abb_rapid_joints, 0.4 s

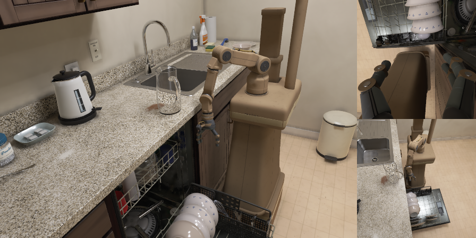R joints 34 61 103 46 18 6, 353 -144 559, 20 11 -97, -6 -99 -13, 86, tips 0 -51 122, 10 50 123, -10 50 123. Torso joints 435. Camera 1320 324 1288, -73 -48 -48, -51 85 -7
MoveAbsJ [34.5,60.9,103.4,46.2,17.9,5.9], vmax, fine, tool0;
g_MoveTo 86.1;
Set_thumb [0.0,-50.9,122.3];
Set_index [9.7,49.6,123.3];
Set_middle [-9.7,49.6,123.3];
Set_torso [435.4];

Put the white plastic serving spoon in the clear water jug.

MoveAbsJ [34.7,63.6,100.8,48.1,18.1,-0.4], vmax, fine, tool0;
g_MoveTo 86.3;
Set_thumb [0.0,-51.1,122.3];
Set_index [9.7,50.0,123.2];
Set_middle [-9.7,50.0,123.2];
